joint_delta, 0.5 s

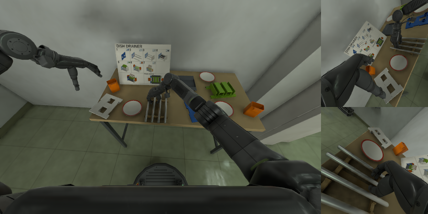R joints 60 -2 -50 37 74 -66 -65, 566 45 28, 0 0 -100, 8 100 0, 28, tips 15 25 124, 23 69 126, 6 68 125, -10 40 66, -22 39 60. L joints 99 74 -88 101 99 -62 -9, 480 341 292, 0 -1 -100, -82 58 0, 96, tips 15 12 123, 21 -106 124, 4 -106 125, -13 -107 122, -28 -104 102. Torso joints 306. Base. Head 0 52. Camera 83 3 628, 59 0 -81, 0 -100 0

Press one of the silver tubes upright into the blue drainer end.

R502500484490516511493499t500500500i500499500m500501500l500500500 L499500500500500501500500 E500499
